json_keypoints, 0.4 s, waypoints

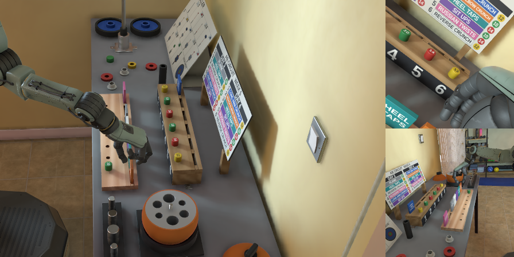R 592 -178 109, 0 0 -100, 99 15 0, 25, tips 19 34 148, 31 78 150, 8 78 149, -14 48 79. Base. Camera 695 -1397 1254, 5 77 -63, 100 0 8
{"arm": {"points": [592.3, -178.0, 229.2, 569.8, -181.5, 109.2, 614.4, -174.5, 109.2], "thumb": [19.3, 33.8, 148.2], "index": [30.9, 77.9, 150.0], "middle": [8.1, 78.3, 149.4], "ring": [-13.7, 48.0, 79.3]}, "base": [0.0, 0.0, 0.000]}

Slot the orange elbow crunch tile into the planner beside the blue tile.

{"arm": {"points": [591.9, -177.0, 206.5, 575.3, -179.6, 86.6, 608.0, -174.5, 86.5], "thumb": [19.3, 40.3, 148.8], "index": [30.9, 69.0, 150.1], "middle": [8.1, 71.1, 149.9], "ring": [-13.7, 48.0, 79.4]}}
